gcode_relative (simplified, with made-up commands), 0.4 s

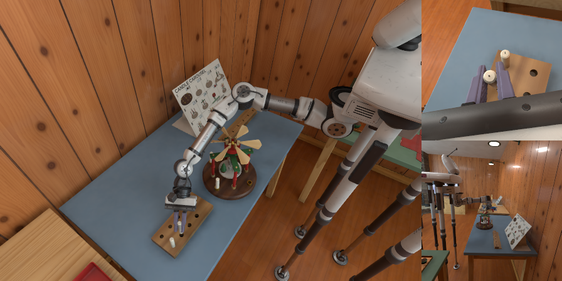R 550 572 109, -36 62 -70, 86 50 0, 15. Base. Camera 228 832 990, 40 -57 -72, -81 -58 0

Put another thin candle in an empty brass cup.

G91 G1 X54.6 Y-32.2 Z36.9 A0.0 B0.0 C0.0 S0.5
